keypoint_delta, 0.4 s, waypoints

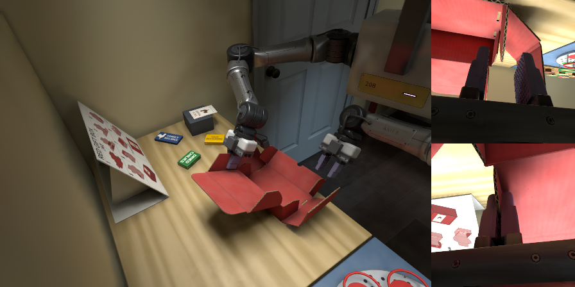R -9 578 619, -44 83 -33, 58 -1 -81, 2. L 282 590 572, -50 79 -36, 58 0 -81, 32. Base. Camera 694, -6 62 78, 99 10 0

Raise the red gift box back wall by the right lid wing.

R502513501504500498499500505 L488523491501500500501500500 B500500500
